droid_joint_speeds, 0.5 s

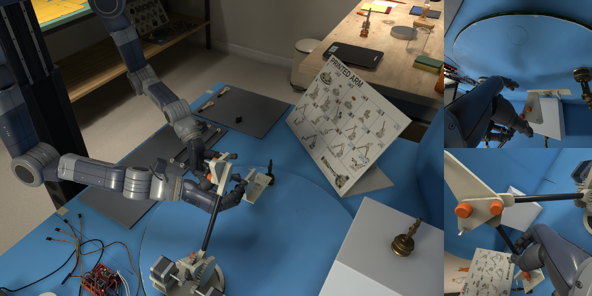R joints 7 19 -18 73 60 -21 51, 650 -41 207, 46 89 2, 83 -43 -35, 6, tips 16 35 124, 21 56 126, 4 56 125, -12 50 122, -28 52 109. L joints 38 13 -68 88 7 -34 -134, 576 43 125, 100 -7 -1, 5 55 84, 96, tips 15 9 124, 24 -102 125, 6 -103 126, -10 -40 66, -22 -39 60. Torso joints 622. Base. Camera 901 -576 816, -37 67 -65, 88 48 -1

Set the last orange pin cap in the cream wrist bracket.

[0.00, 0.00, 0.00, 0.00, 0.00, 0.00, 0.00, 0.76, -0.002, -0.033, 0.004, 0.000, 0.031, 0.002, 0.000, 0.030, 0.002, 0.000, 0.030, 0.000, -0.002, 0.029, 0.000, 0.31, 0.09, -0.10, 0.37, 0.47, -0.95, -0.34, 0.37, 0.000, -0.005, -0.001, 0.000, 0.035, 0.000, 0.000, 0.033, -0.001, 0.000, 0.000, 0.000, 0.000, 0.000, 0.000, 0.000, 0.000, 0.000, 0.000]
